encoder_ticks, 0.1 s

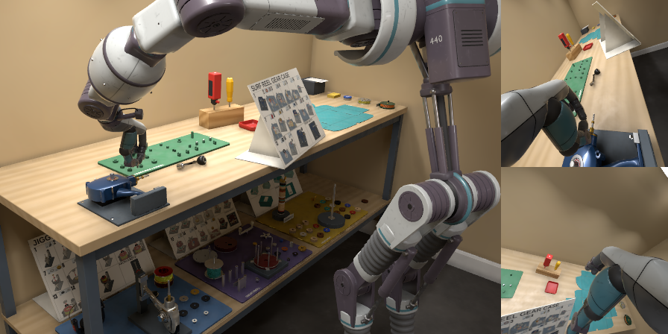R joints 119 21 -62 112 70 -114 81, 597 67 567, 0 0 -100, 100 0 0, 119, tips 21 -14 152, 30 130 154, 6 130 155. L joints 88 112 -103 96 145 -44 -87, 328 725 90, 0 -5 -100, -81 58 -3, 0, tips 24 -46 133, 28 -68 136, 9 -55 80. Torso joints 500. Base. Camera -923 989 584, 83 -42 -37, -44 -90 3
3401,2284,1339,3324,2842,750,2966,119,21,-14,152,30,130,154,6,130,155,3047,3321,872,3139,3703,1548,1057,0,24,-46,133,28,-68,136,9,-55,80,500,0,0,2048

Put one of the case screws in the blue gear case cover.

3401,2284,1338,3323,2842,750,2965,119,21,-14,152,30,130,154,6,130,155,3058,3336,853,3106,3720,1509,1020,0,25,-50,132,28,-64,134,9,-55,80,500,0,0,2048
